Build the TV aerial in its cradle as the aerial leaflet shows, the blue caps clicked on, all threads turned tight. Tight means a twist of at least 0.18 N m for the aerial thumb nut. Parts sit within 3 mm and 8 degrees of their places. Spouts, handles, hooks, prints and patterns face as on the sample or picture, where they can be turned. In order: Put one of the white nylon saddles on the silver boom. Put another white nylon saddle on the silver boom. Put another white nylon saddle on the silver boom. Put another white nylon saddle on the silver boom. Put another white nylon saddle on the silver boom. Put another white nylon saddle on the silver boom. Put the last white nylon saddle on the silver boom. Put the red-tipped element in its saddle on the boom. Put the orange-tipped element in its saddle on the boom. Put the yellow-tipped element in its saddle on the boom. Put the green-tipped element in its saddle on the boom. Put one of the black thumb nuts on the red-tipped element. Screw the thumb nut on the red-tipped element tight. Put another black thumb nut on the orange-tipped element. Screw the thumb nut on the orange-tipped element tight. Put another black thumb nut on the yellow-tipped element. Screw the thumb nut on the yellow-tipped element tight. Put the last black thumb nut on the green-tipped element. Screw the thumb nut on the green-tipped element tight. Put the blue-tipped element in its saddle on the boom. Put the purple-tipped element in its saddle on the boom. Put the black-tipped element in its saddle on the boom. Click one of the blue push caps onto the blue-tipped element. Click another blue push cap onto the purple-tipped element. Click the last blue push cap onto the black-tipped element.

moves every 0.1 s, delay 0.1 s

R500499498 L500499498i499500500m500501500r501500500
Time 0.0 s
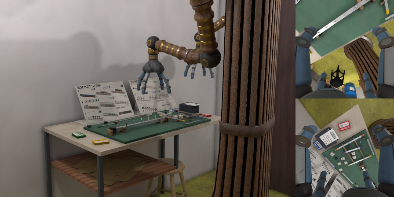C510 R594566865500600500447500415196t500390679i609500679m500609679r391500679e669438820 L507575745500600500553500585196t500610679i610500679m500390679r390500679e580523672

L500501498t500494500i494500500m500506500r506500500
L501503498t500488500i488500500m500512500r512500500
Lt500489500i488500500m500512500r512500500
Lt500491500i489500500m500511500r511500500
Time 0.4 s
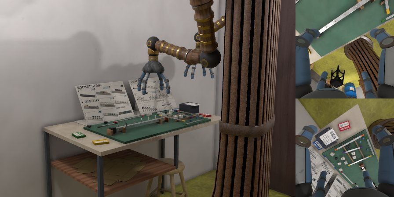C510 R594566865500600500447500415196t500390679i609500679m500609679r391500679e669438820 L507576745500600500553500585181t500601679i600500679m500400679r400500679e580524672

Lt500494500i489500500m500511500r511500500
Lt500495500i489500500m500511500r511500500
L500500499t500494500i489500500m500511500r511500500
Lt500493500i489500500m500511500r511500500
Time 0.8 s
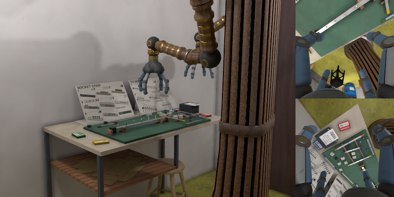C510 R594566864500600500447500415196t500390679i609500679m500609679r391500679e669438820 L507576745500600500553500585159t500592679i587500679m500413679r413500679e580524672

Lt500492500i489500500m500511500r511500500
Lt500492500i489500500m500511500r511500500 B501497500
Lt500491500i488500500m500512500r512500500 B501492500
Lt500491500i488500500m500512500r512500500 B502485500
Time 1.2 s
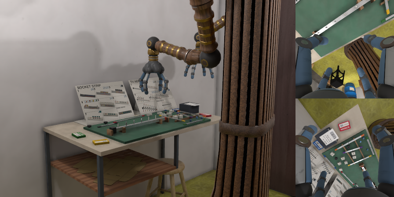C510 R594566865500600500447500415196t500390679i609500679m500609679r391500679e669438821 L507576745500600500553500585139t500583679i575500679m500425679r425500679e580524673

Lt500491500i488500500m500512500r512500500 B504479500
Lt500491500i488500500m500512500r512500500 B505474500
Lt500489500i488500500m500512500r512500500 B505469499
Lt500488500i488500500m500512500r512500500 B506465499
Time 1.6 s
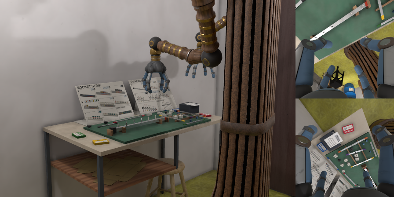C510 R598566873500600500447500415196t500390679i609500679m500609679r391500679e673438829 L511576753500600500553500585113t500572679i561500679m500439679r439500679e584523681

Lt500488500i487500500m500513500r513500500 B507461500
Lt500487500i487500500m500513500r513500500 B507459500
L500499497t500487500i487500500m500513500r513500500 B507456500
Lt500487500i487500500m500513500r513500500 B508454500
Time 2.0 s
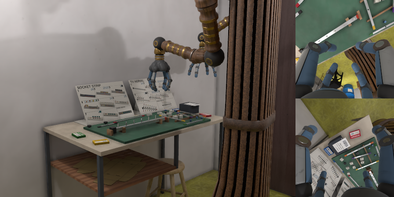C510 R604566889500600500447500415196t500390679i609500679m500609679r391500679e679438844 L517576769500600500553500585082t500556679i546500679m500454679r454500679e590523696

Lt500487500i488500500m500513500r512500500 B508453500
R501499499 Lt500487499i494500499m500506499r506500499 B508454499
Lt500487499i495500499m500505499r505500499 B507454499
Lt500497498i493500497m500507497r507500497 B507455499
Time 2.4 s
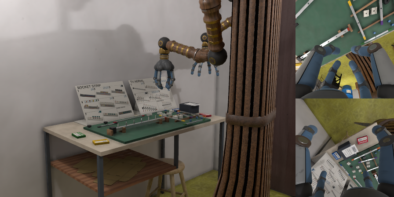C510 R614567911500600500446500416196t500390679i609500679m500609679r391500679e688438864 L527576791500600500553500585049t500537679i532500679m500469679r468500679e598524716

Lt500490495i479500491m500520491r521500491 B507458500
Lt500497501i500500501m500500501r500500501 B507461500
Lt500500502m500494503 B506464500
Lt500501503 B506468500
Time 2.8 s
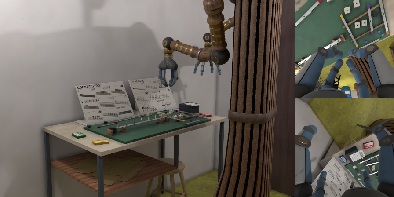C510 R621566928500600500446500416196t500390679i609500679m500609679r391500679e695438881 L534576808500600500553500584032t500529677i522500676m500478676r478500676e606524733

B505473500
B504479499
B502484500
B501490500
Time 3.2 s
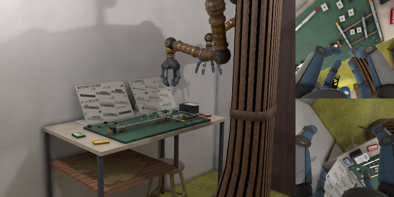C510 R626567938500600499446500416196t500390679i609500679m500609679r391500679e700438893 L538576819500600500554500584039t500530679i529500679m500471679r471500679e610524745

hold
hold
hold
hold
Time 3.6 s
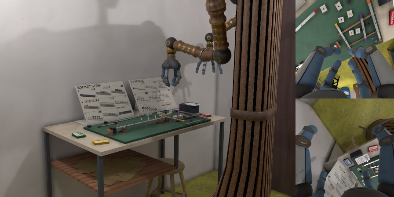C510 R627566939500600500446500416196t500390679i609500679m500609679r391500679e702437895 L539576820500600500554500584039t500530679i529500679m500471679r471500679e611524747

hold
hold
hold
hold
